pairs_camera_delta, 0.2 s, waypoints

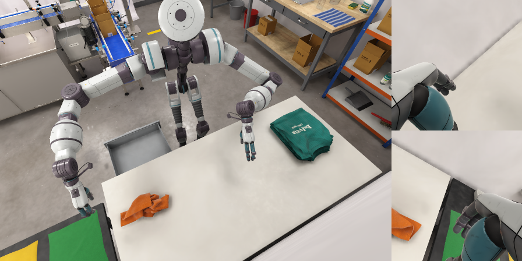R -549 389 1119, 5 59 81, 29 77 -57, 50, tips 21 23 153, 30 93 154, 6 94 154. L 301 115 1275, 9 77 64, -14 -62 77, 119, tips 21 14 152, 30 -130 153, 6 -131 155. Base. Camera 2094, -5 -59 -81

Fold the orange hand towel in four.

R: position x=+2 y=+0 z=+0 rotation rx=+0.0 ry=+0.0 rz=-0.1 grip=+1 thumb thumb_x=+0 thumb_y=+0 thumb_z=+0 index index_x=+0 index_y=+0 index_z=+0 middle middle_x=+0 middle_y=+0 middle_z=+0 | L: position x=+1 y=+0 z=+0 thumb thumb_x=+0 thumb_y=+0 thumb_z=+1 index index_x=+0 index_y=+1 index_z=+0 middle middle_x=+0 middle_y=+0 middle_z=+0 | base forward=+0 left=+0 turn_left=-3.7
